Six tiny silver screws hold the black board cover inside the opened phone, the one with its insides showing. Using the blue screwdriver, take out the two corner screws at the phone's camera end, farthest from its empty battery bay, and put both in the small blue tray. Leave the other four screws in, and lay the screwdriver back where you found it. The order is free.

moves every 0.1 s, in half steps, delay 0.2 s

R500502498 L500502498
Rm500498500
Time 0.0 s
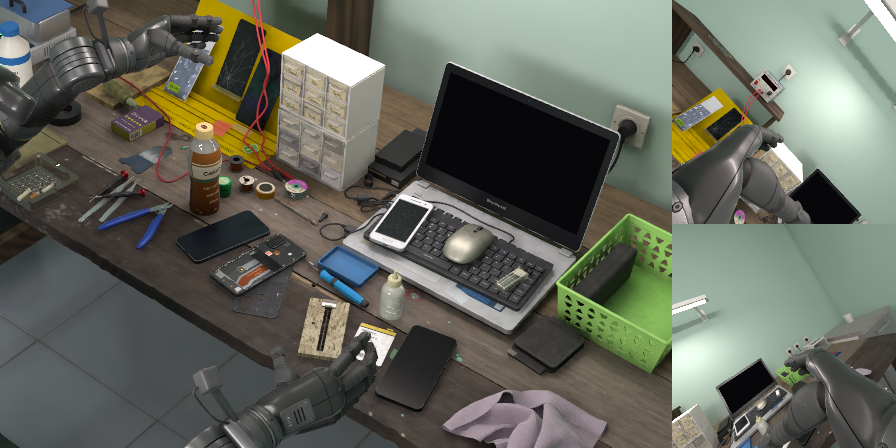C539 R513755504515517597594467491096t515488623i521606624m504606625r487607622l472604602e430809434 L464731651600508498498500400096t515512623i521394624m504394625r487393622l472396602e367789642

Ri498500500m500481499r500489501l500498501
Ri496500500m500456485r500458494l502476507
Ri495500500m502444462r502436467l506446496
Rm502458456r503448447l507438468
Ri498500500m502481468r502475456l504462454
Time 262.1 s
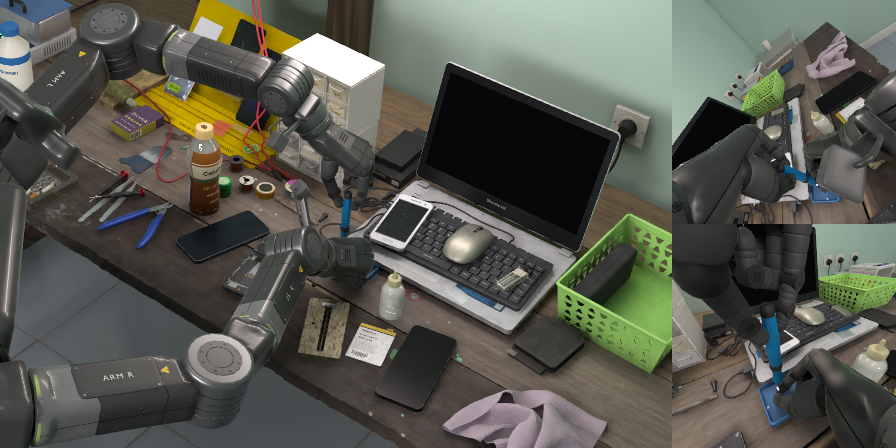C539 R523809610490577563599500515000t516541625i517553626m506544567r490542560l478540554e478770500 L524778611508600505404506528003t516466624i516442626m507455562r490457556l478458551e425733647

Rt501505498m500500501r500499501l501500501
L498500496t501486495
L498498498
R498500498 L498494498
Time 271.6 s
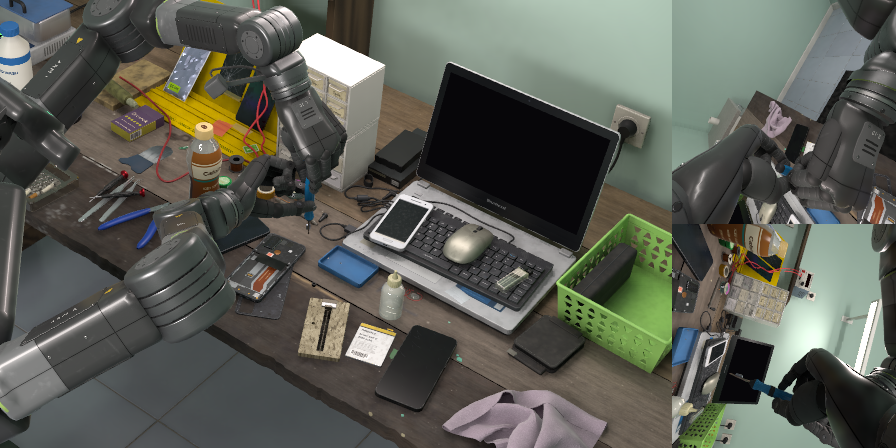C539 R506754581594528520487476596003t515534625i516559626m506544573r490541565l479539559e471709478 L507744578512598517444492583003t515466624i516442626m507455562r490457556l478458551e431717636

Rm500500497
Rm500500497r500500497
Rm500500497r500501497l500500498
hold
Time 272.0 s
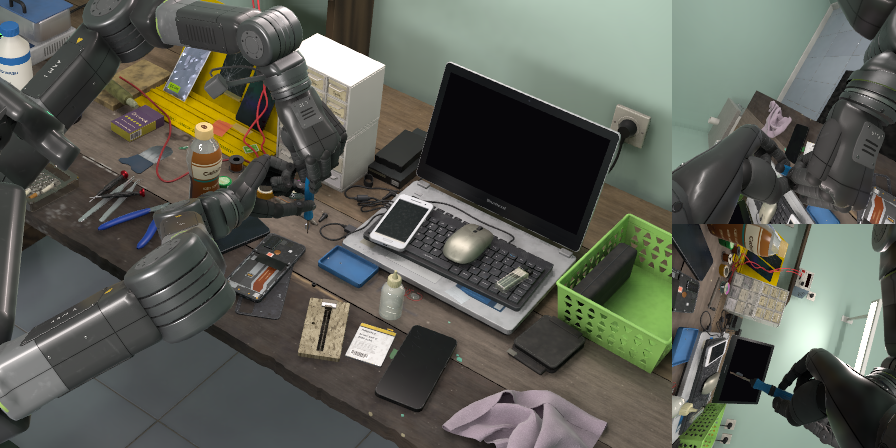C539 R506754580594528520487476596002t515535624i516559625m506544569r490540561l479539555e471709478 L507744578512598517444492583003t515466624i516442626m507455562r490457556l478458551e431717636

Rm500500497r500501497l500501498
Lt500493498i501507498
Lt500499500i500501500
Rm500501497r499501499l500501499 Lt500501500i500499500
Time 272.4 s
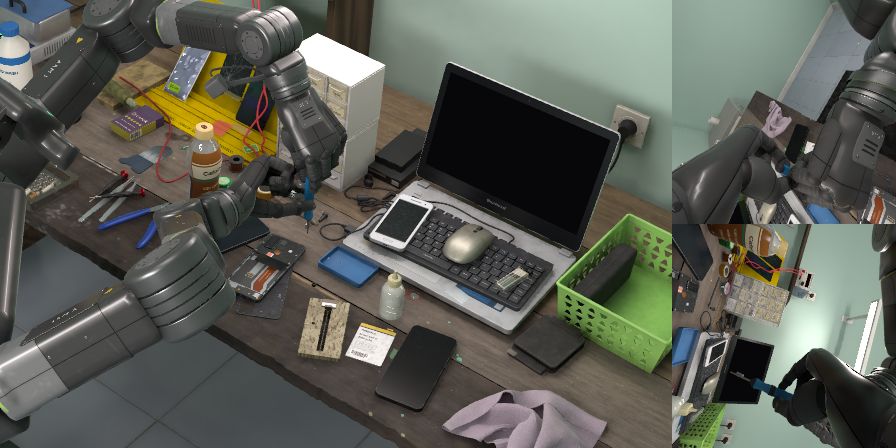C539 R506754580594528520487476596002t515535624i516559625m507544566r490541558l479540553e471709478 L507744578512598517444492583003t515466624i516442626m507455562r490457556l478458551e431717636

Lt500502500i500499500
Lt500502500i500498500
Lt500502500i499497500
Lt500506500i499492500m500501504r500502504l500502503
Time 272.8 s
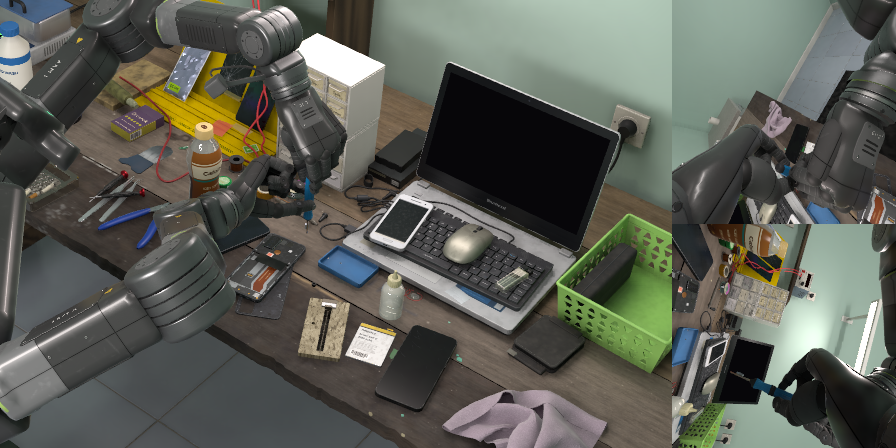C539 R506754581594528520487476596002t515535624i516559625m507545563r490542557l479541552e471709478 L507744578512598517444492583006t515469624i516440626m507455562r490457556l478458551e431717636

Li499494499m500500505r500501503l500501503
Lt500503500m500501504r500502507l501502506
Lm500502505r500500504l501501503
Lt500499500m500502505r500500504
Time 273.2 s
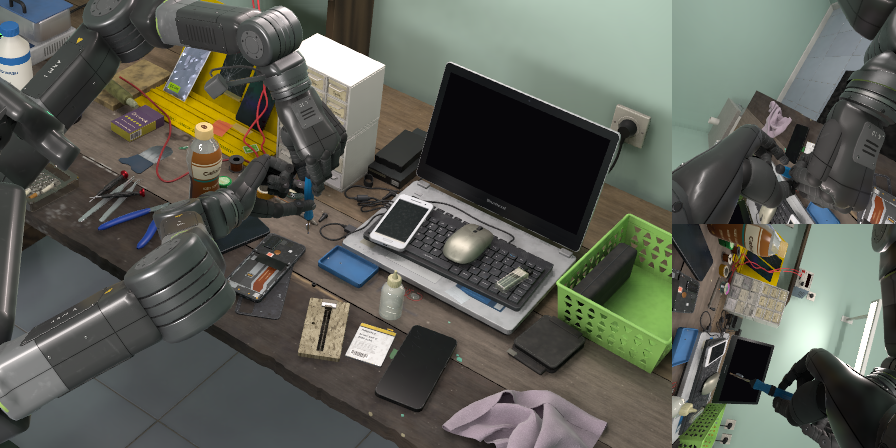C539 R506754581594528520487476596002t515535624i516560625m507545562r490542557l478541551e471709478 L507744578512598517444492583014t515473624i515434626m507455566r490458558l478459553e431717636

Lm500500503r500500502l500500502
Lm500500502r500500502
Lm500500502
Lr500500501l501500502
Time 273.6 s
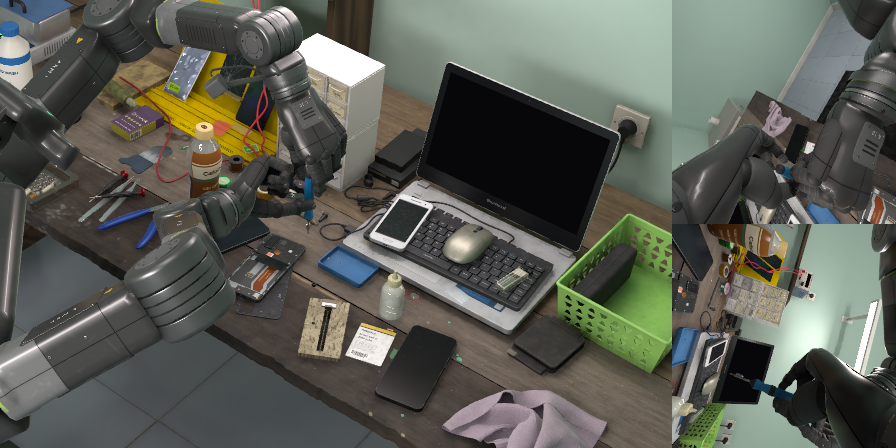C539 R506754581594528520487476596002t515535624i516560625m507545562r490542557l478541551e471709478 L507744578512598517444492583014t515474624i515433625m507457571r490459563l478460557e431717636

Lm499500502r500501501
hold
L498480494m500499502r500501501
L497444486m500499501
R506508490500500502500 L490430490498494496500
R519524475500502506500 L476444509492482492500
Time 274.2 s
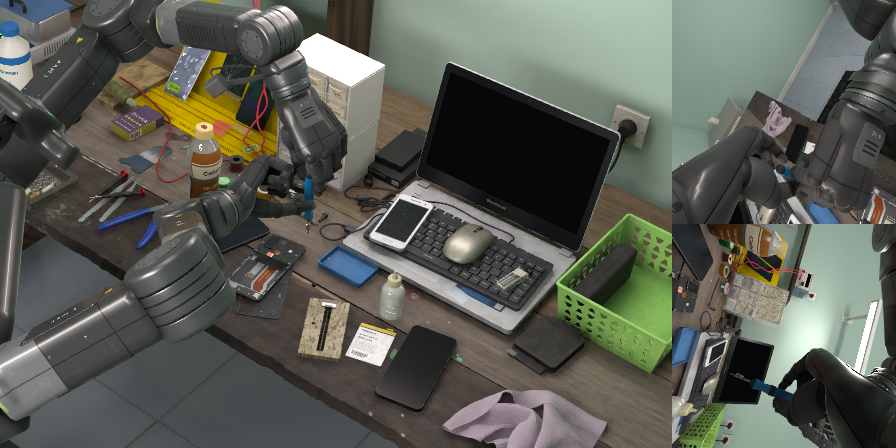C539 R506754581594528520487476596002t515535624i516560625m507545562r490542557l478541551e471709478 L507743578512598517444492583013t515474624i515433625m506457573r490459565l479460559e431717635

R527534475503504514500 L465470532485474489500
R522528489505508526500t502515495r500501499l500501499e508510490 L462490544483470487500
R516522499508510534500e502504500 L460502546483468487500
R512522505508512534500e502504506 L458502546483468487500
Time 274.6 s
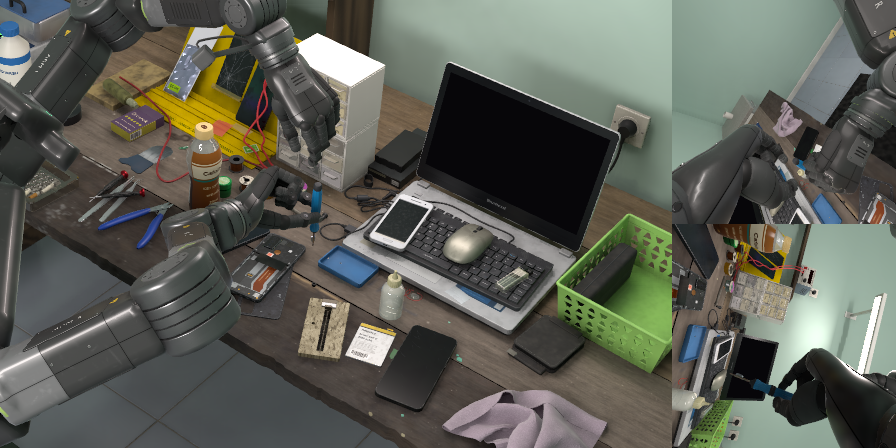C539 R509758577593533518490475596002t515535624i516560625m507545562r490542557l478541551e473712475 L503731580515598513435500576014t515473624i515433625m506457574r490460566l479460559e425713637

R514528507508512534500e504508510 L458502544483468487500
R515528513508510536500e505512518 L460502544483468487500
R515528515508510536500e503510520 L460504546483468487500
R513524515508512534500 L460504544483470487500
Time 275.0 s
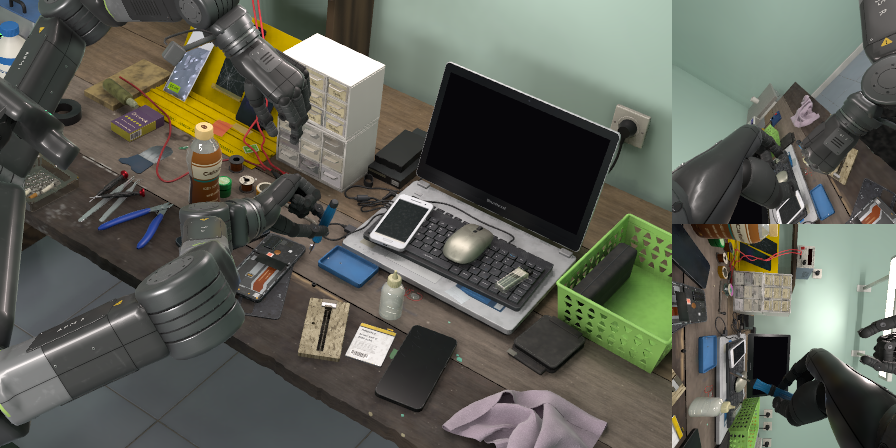C539 R513764578583554513504469595002t515535624i516560625m507545562r490543556l478542551e474713476 L495731590523597505420516558014t515473624i515433625m506457574r490460566l479460559e410719648

R513522513508512534500 L460502544483468487500
R511520514508510534500 L460502544483468487500
R511518512508510536500 L460504544483468487500
R511518512510512536500 L460504544483470487500
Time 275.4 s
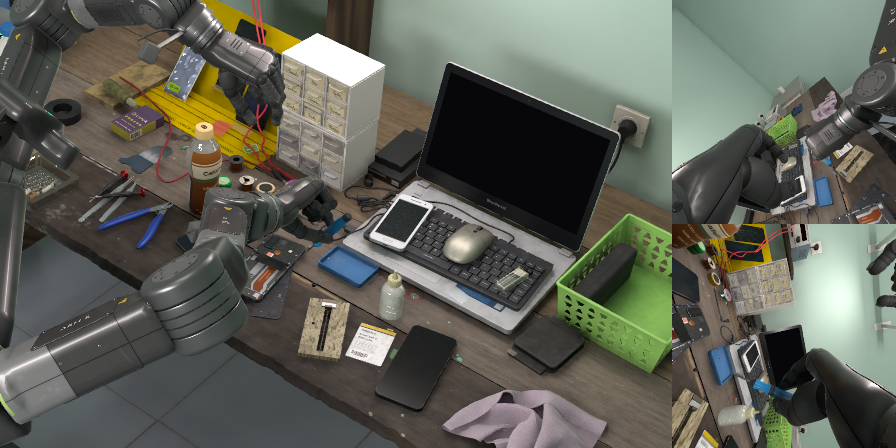C539 R515770582568573510521468592002t515535624i516560625m507545562r490543556l478542551e475716480 L487732600533595499411531534014t515473624i515433625m506457574r490460566l479460559e396728655

R509520512510512534500e501508518 L469504531488476491500
R511522512508510534500 L485502515
R513518511508510534500
R513522511508512534500 L500502496
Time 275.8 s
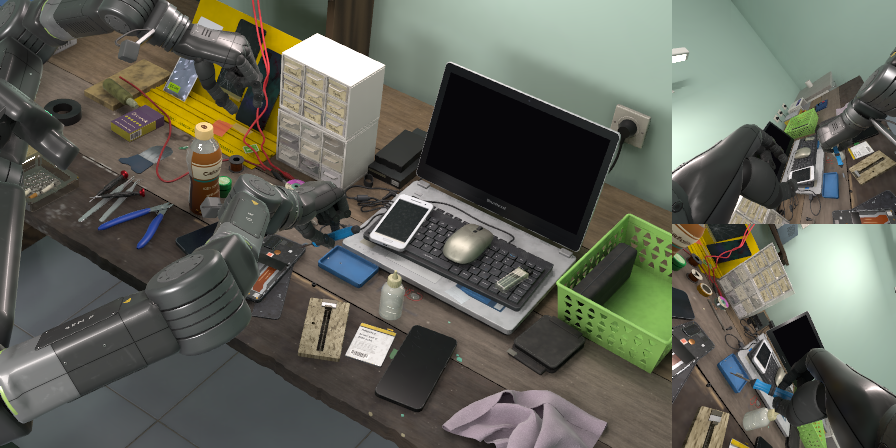C539 R517775585547587510537470588002t515535624i516560625m507545562r490543556l478542551e476718483 L480732609542591495410542511014t515473624i515433625m506457574r490460566l479460559e386738658

R511522514508512534500
R511522514508510536500e519554515
R511526514508510536500e521568513
R515534513508512534500e519576519
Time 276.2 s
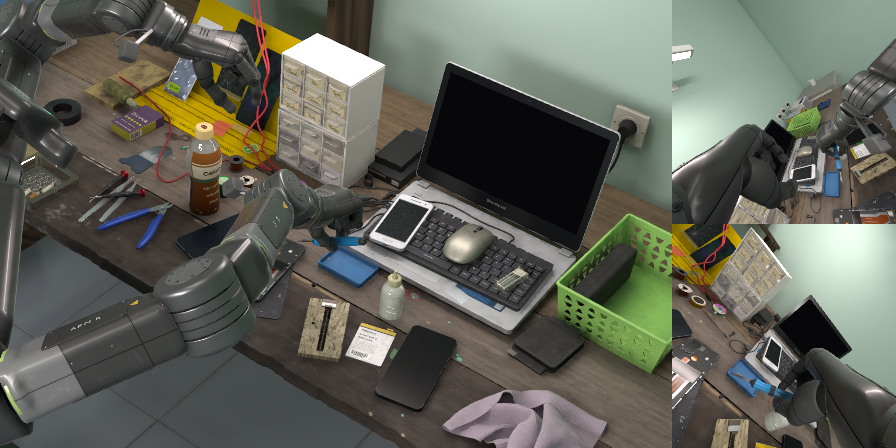C539 R519780588525596512551476583002t515535624i516560625m507545562r490543556l478542551e477724486 L480732610542591496410542510014t515473624i515433625m506457574r490460566l479460559e385739658

R515536513508512534500e511574524
R513540511508512534500e507572526
R510538510510512534500e503564528
R508542508508510534500e497560528
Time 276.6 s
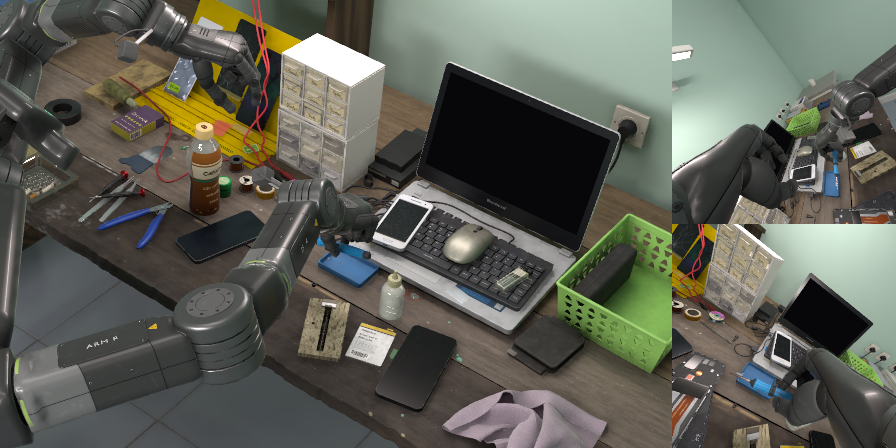C539 R521787592500599516562487577002t515535624i516560625m507545562r490543556l478542551e481739490 L480732610542591496410542510014t515473624i515433625m506457574r490460566l479460559e386739658

R506548504507508528500e495558524
R502564500505506516500e497556514
R500566498502504506500
R500558498
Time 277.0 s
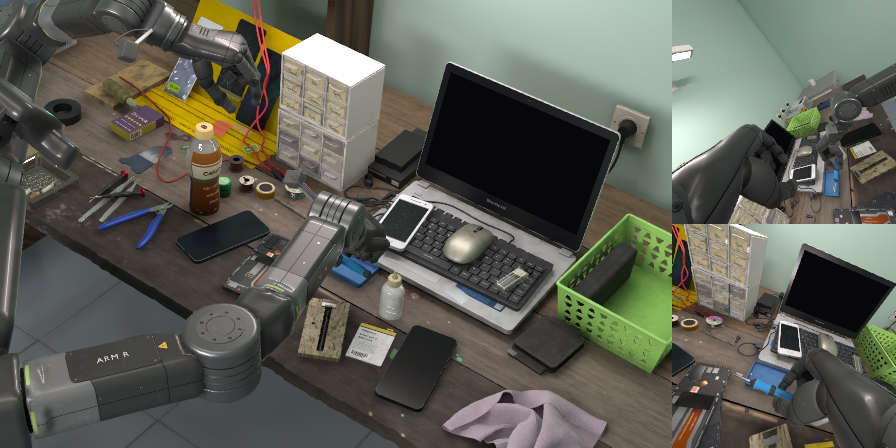C539 R523795594478595522569499572002t515535624i516560625m507545562r490543556l478542551e481753495 L480732610542591496410542510014t515473624i515433625m506457574r490460566l479460559e386739658

R498538500
R498516498
hold
hold
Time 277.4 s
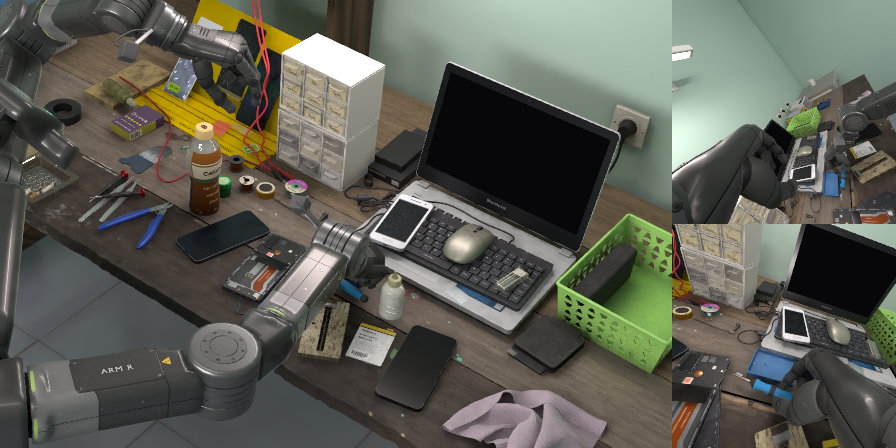C539 R523807594476594524570500571002t515535624i516560625m507545562r490543556l478542551e481761495 L480732610542591496410542510014t515473624i515433625m506457574r490460566l479460559e386739658

hold
hold
L498502498
R498500498
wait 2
R498502498
R498504498
R498506498
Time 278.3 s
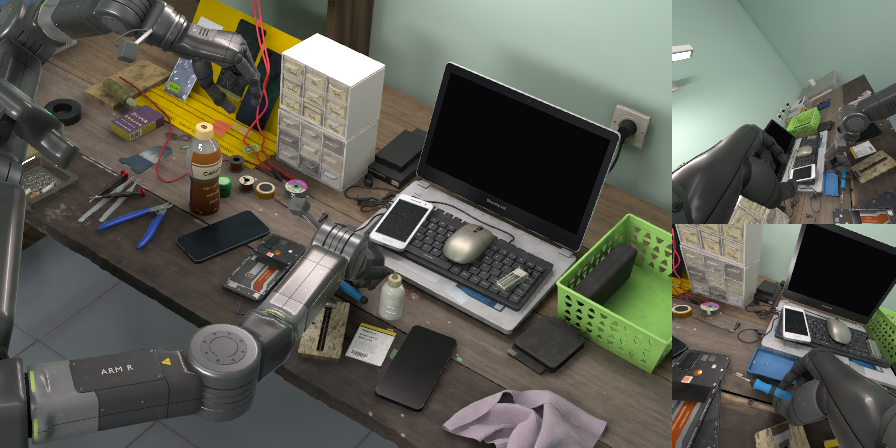C539 R523807594476594524570500571002t515535624i516560625m507545562r490543556l478542551e481761495 L480732610542591496410542510014t515473624i515433625m506457574r490460566l479460559e385739658

R498506498
R498506498
R498506498
R498506496
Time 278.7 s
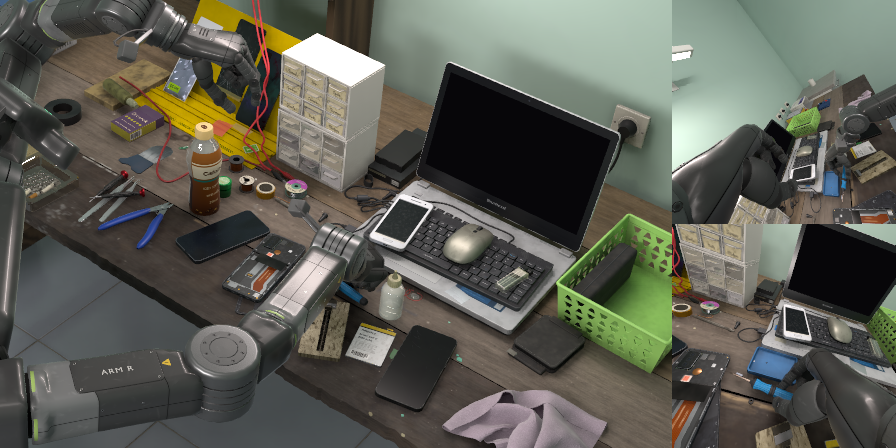C539 R523808594476594524570500571002t515535624i516560625m507545562r490543556l478542551e481761495 L480732610542591496410542510014t515473624i515433625m506457574r490460566l479460559e385739658

R498506496
R498506498
R498508498
R498510498 L500502498
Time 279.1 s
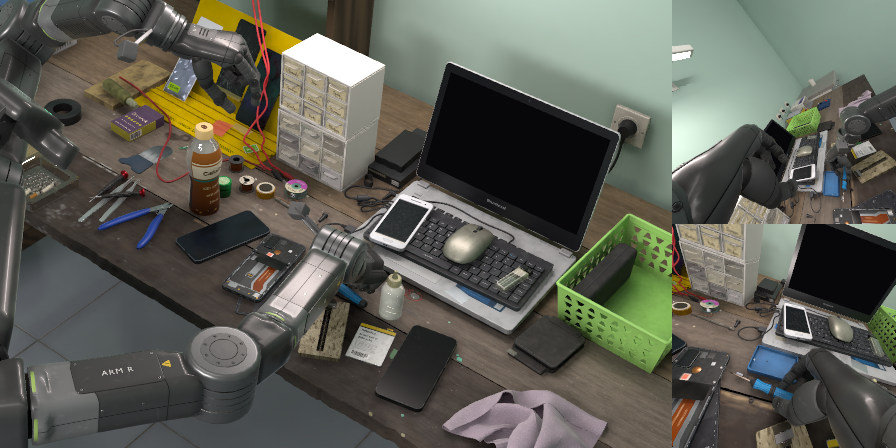C539 R523809594476594524570500571002t515535624i516560625m507545562r490543556l478542551e481762495 L480732610542591496410542510014t515473624i515433625m506457574r490460566l479460559e385739658

R498500498 L500502498
hold
L498500498
hold
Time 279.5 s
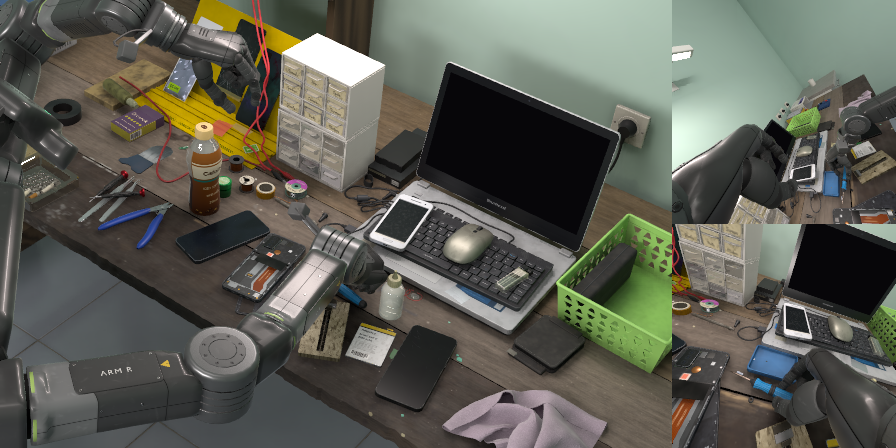C539 R523809594476594524570500571002t516535624i516560625m507545562r490543556l478542551e481762495 L480732610542591496410542510014t515473624i515433625m506457574r490460566l479460559e386739658

hold
hold
Rt501507498i501492498
Rt501500500i500499500
Rt500499500i500501500
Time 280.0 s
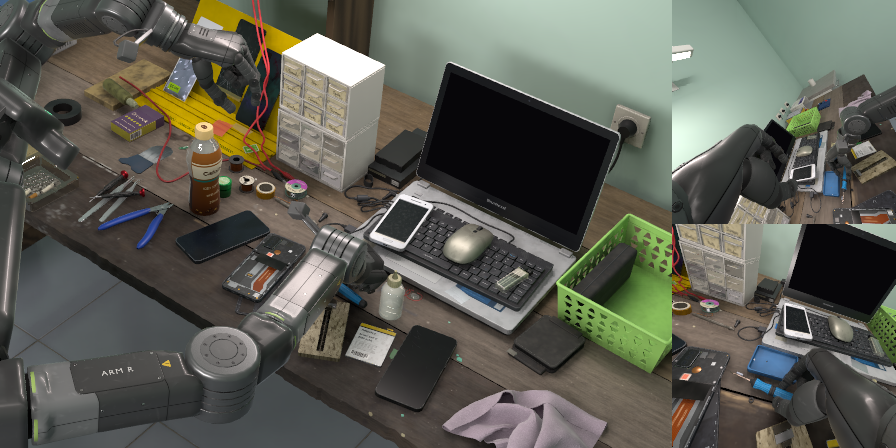C539 R523809594476594524570500571002t515535624i516560625m507545562r490543556l478542551e481762495 L480732610542591496410542510014t515473624i515433625m506457574r490460566l479460559e385739658

Rt500498500i500501500
Rt500498500i500502500
Rt500497500i500503500
hold
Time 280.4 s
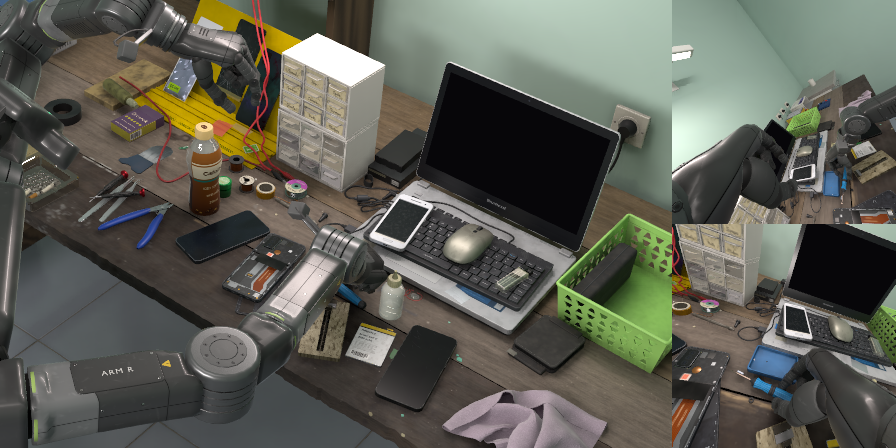C539 R523809594476594524570500571005t516533625i515562626m507545562r490543556l478542551e481762495 L480732610542591496410542510014t515473624i515433625m506457574r490460566l479460559e385739658

Rt500497500
Ri499503500
hold
Ri499503500
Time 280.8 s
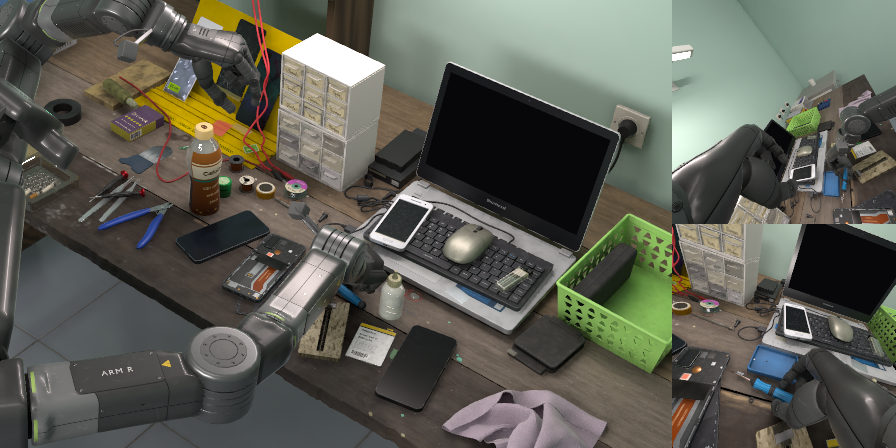C539 R523809594476594524570500571008t516531624i516563625m507545562r490543556l478542551e481762495 L480732610542591496410542510014t515473624i515433625m506457574r490460566l479460559e385739658

Rt500501500i499504500
hold
hold
Ri499504501
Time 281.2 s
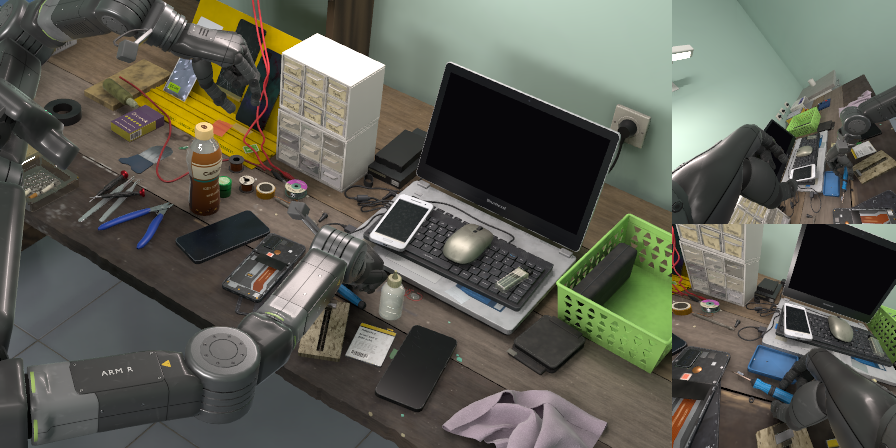C539 R523809594476594524570500571009t516530624i515563625m507545562r490543556l478542551e481762495 L480732610542591496410542510014t515473624i515433625m506457574r490460566l479460559e385739658

hold
Ri499505501
R500480498
R500446500
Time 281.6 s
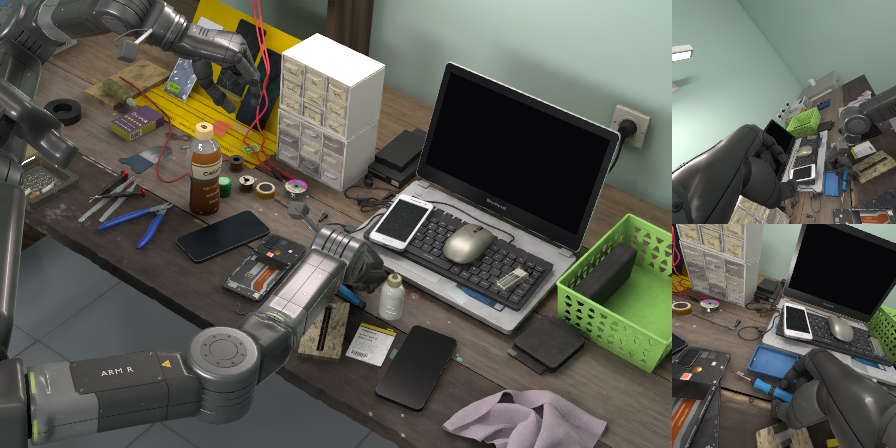C539 R523809594476594524570500571009t516531624i515563625m507545562r490543556l478542551e481762495 L480732610542591496410542510014t515473624i515433625m506457574r490460566l479460559e385739658

R496418496
R488408491
R477416479500506492500t499499500i500497500m500499505r500498504l500498504e511438467
R464434468499514480500m500498507r500499504l500499503
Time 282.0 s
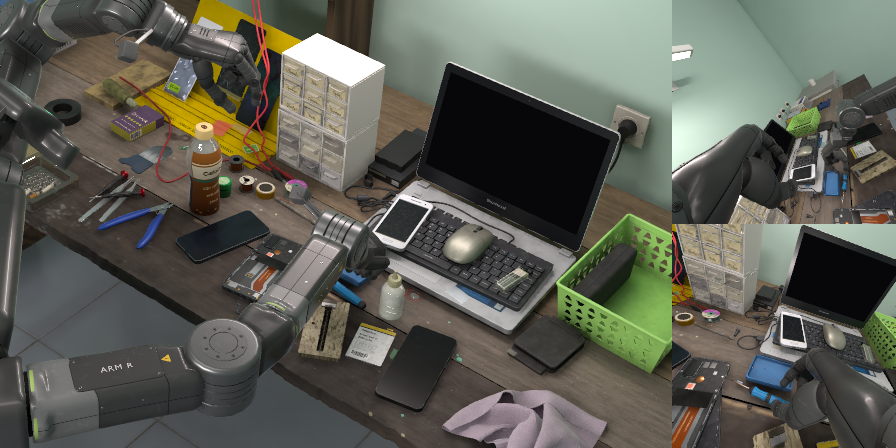C539 R523800594476594524570500571011t516531624i515568625m507545562r490543556l478542551e481757495 L480732610542591496410542510014t515473624i515433625m506457574r490460566l479460559e385739658

R452452458499518472500m500499508r500498507l501498506
R442462453499518470500i500498500l501500503
R438468449499518470500m500501504r500500504l500500503
R438470449501520470500r500500502l500500502
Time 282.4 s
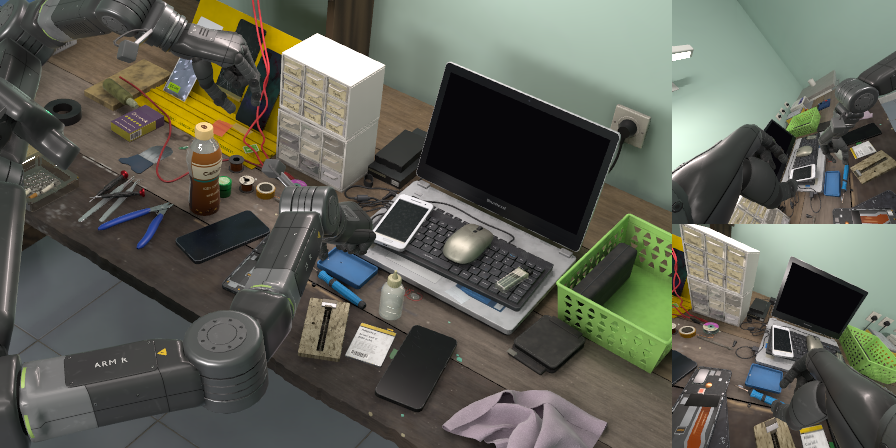C539 R517785589491596525576491565009t515530624i515565626m507543569r490541560l478541554e484743483 L480732610542591496410542510014t515473624i515433625m506457574r490460566l479460559e385739658

R440472451499520470500m499500502r500500502e489450472
R442472451499520470500m499500502r500500502e485450487
R444472453499518472500r500500502l501500501e484452495
R448476456499516474500m500500501
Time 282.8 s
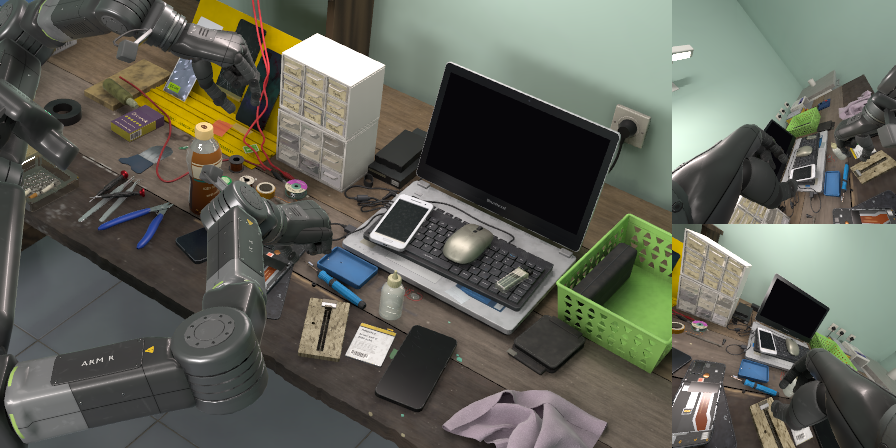C539 R505778578516596524580473554009t515530624i515564626m507544573r490541564l478540558e482732473 L480732610542591496410542510014t515473624i515433625m506457574r490460566l479460559e385739658

R462484468499512482500l500499501
R483494485498506492500l500499501
hold
hold
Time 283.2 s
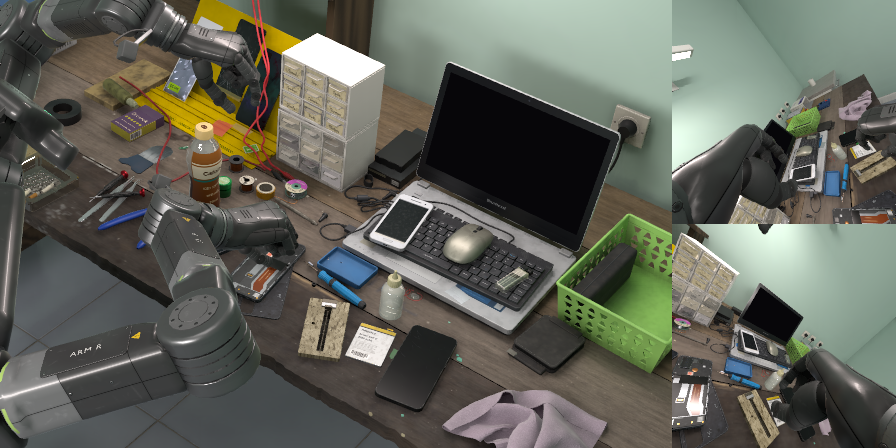C539 R496772569536591522579458544009t515530624i515564626m506544574r490541566l479540559e480724472 L480732610542591496410542510014t515473624i515433625m506457574r490460566l479460559e386739658

hold
hold
hold
hold
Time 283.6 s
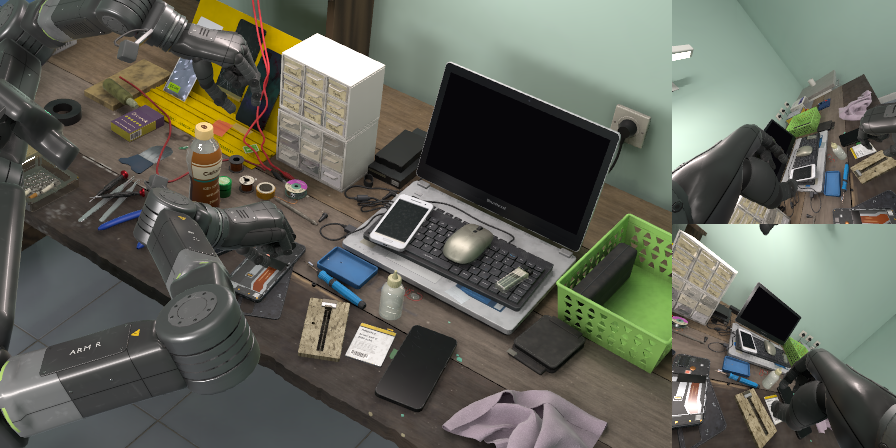C539 R495772569537591520579458544009t515530624i515564626m506544574r490541566l478539560e479723473 L480732610542591496410542510014t515473624i515433625m506457574r490460566l479460559e386739658

hold
hold
hold
hold
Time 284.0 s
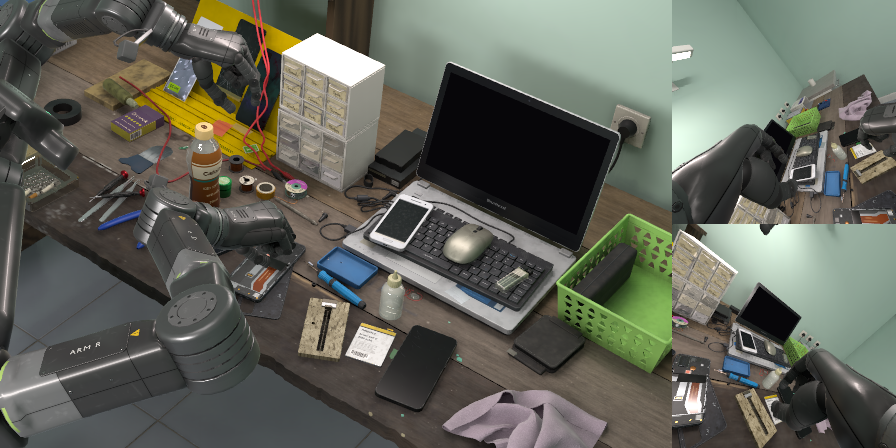C539 R495772569537591520579458544009t515530624i515564626m506544574r490541566l478539560e479723473 L480732610542591496410542510014t515473624i515433625m506457574r490460566l479460559e386739658

hold
hold
hold
hold
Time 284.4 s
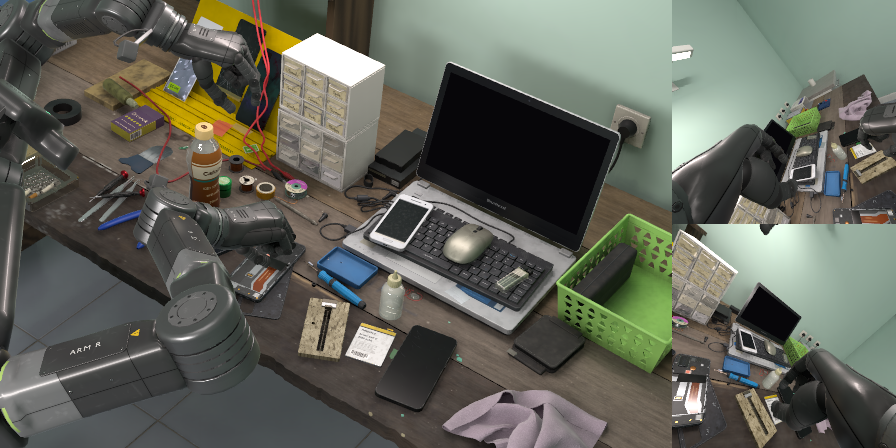C539 R495772569537591520579458544009t515530624i515564626m506544574r490541566l478539560e479723473 L480732610542591496410542510014t515473624i515433625m506457574r490460566l479460559e386739658

done
